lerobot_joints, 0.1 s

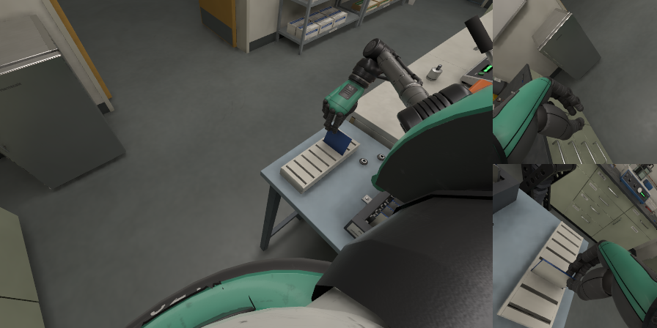R joints 37 48 -9 37 73 -108 -129, 382 -518 107, 0 2 -100, -17 98 2, 0, tips 15 41 124, 24 53 125, 6 53 126, -9 40 58, -21 40 53. L joints -11 36 37 127 49 -92 -3, 363 429 277, 1 1 -100, -100 0 -1, 9, tips 14 -35 124, 23 -59 126, 6 -59 125, -10 -41 66, -21 -40 59. Torso joints 441. Base. Head -29 54. Camera 65 -35 630, 51 -28 -81, -48 -88 0
{"right_j1.pos": 36.5, "right_j2.pos": 48.1, "right_j3.pos": -9.5, "right_j4.pos": 37.5, "right_j5.pos": 72.9, "right_j6.pos": -107.9, "right_j7.pos": -129.1, "right_grip.pos": 0, "right_thumb_x.pos": 15.1, "right_thumb_y.pos": 41.1, "right_thumb_z.pos": 123.8, "right_index_x.pos": 23.8, "right_index_y.pos": 53.1, "right_index_z.pos": 124.9, "right_middle_x.pos": 5.8, "right_middle_y.pos": 52.8, "right_middle_z.pos": 125.7, "right_ring_x.pos": -9.5, "right_ring_y.pos": 39.9, "right_ring_z.pos": 58.2, "right_little_x.pos": -21.2, "right_little_y.pos": 40.0, "right_little_z.pos": 53.0, "left_j1.pos": -10.5, "left_j2.pos": 35.6, "left_j3.pos": 36.9, "left_j4.pos": 126.7, "left_j5.pos": 48.8, "left_j6.pos": -92.0, "left_j7.pos": -3.1, "left_grip.pos": 9, "left_thumb_x.pos": 14.4, "left_thumb_y.pos": -35.1, "left_thumb_z.pos": 124.2, "left_index_x.pos": 23.4, "left_index_y.pos": -58.5, "left_index_z.pos": 125.6, "left_middle_x.pos": 6.4, "left_middle_y.pos": -59.1, "left_middle_z.pos": 124.9, "left_ring_x.pos": -10.2, "left_ring_y.pos": -40.7, "left_ring_z.pos": 66.1, "left_little_x.pos": -21.3, "left_little_y.pos": -39.5, "left_little_z.pos": 59.1, "t1.pos": 440.8, "forward.pos": 0.0, "left.pos": 0.0, "turn_left.pos": 0.0, "pan.pos": -28.6, "tilt.pos": 54.4}

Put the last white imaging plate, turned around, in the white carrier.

{"right_j1.pos": 34.1, "right_j2.pos": 50.5, "right_j3.pos": -7.2, "right_j4.pos": 44.8, "right_j5.pos": 75.5, "right_j6.pos": -111.1, "right_j7.pos": -124.1, "right_grip.pos": 0, "right_thumb_x.pos": 17.1, "right_thumb_y.pos": 59.4, "right_thumb_z.pos": 116.0, "right_index_x.pos": 21.8, "right_index_y.pos": 45.9, "right_index_z.pos": 121.9, "right_middle_x.pos": 5.2, "right_middle_y.pos": 42.1, "right_middle_z.pos": 120.4, "right_ring_x.pos": -9.5, "right_ring_y.pos": 40.9, "right_ring_z.pos": 56.4, "right_little_x.pos": -21.0, "right_little_y.pos": 40.5, "right_little_z.pos": 52.1, "left_j1.pos": -10.5, "left_j2.pos": 35.6, "left_j3.pos": 37.0, "left_j4.pos": 126.8, "left_j5.pos": 48.9, "left_j6.pos": -92.0, "left_j7.pos": -3.1, "left_grip.pos": 9, "left_thumb_x.pos": 14.5, "left_thumb_y.pos": -35.2, "left_thumb_z.pos": 124.2, "left_index_x.pos": 23.5, "left_index_y.pos": -58.6, "left_index_z.pos": 125.6, "left_middle_x.pos": 7.2, "left_middle_y.pos": -59.1, "left_middle_z.pos": 125.0, "left_ring_x.pos": -10.3, "left_ring_y.pos": -40.9, "left_ring_z.pos": 65.7, "left_little_x.pos": -21.0, "left_little_y.pos": -39.6, "left_little_z.pos": 59.1, "t1.pos": 440.6, "forward.pos": 0.0, "left.pos": -0.1, "turn_left.pos": 0.0, "pan.pos": -28.6, "tilt.pos": 54.4}
